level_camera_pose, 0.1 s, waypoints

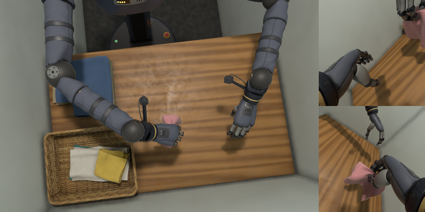R 44 911 -6, 11 99 -1, 99 -11 -10, 11, tips 15 38 122, 21 63 125, 4 64 124, -13 61 121, -28 62 109. L 292 931 18, -8 95 -30, 25 31 92, 69, tips 15 -5 124, 21 -89 125, 4 -89 125, -13 -89 122, -28 -91 109. Base. Camera 1169, 0 100 10, 100 0 0
R511728248511599499599489490011t500500500i500500500m500500500r500500500l500500500 L573733255492595470525531592069t500500500i500500500m500500500r500500500l500500500 B500500500

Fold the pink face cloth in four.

R511727248511599499599489490000t502508497i500493498m500498499r500500501l500501500 L573733255492595469524532592069i500501500r500501500
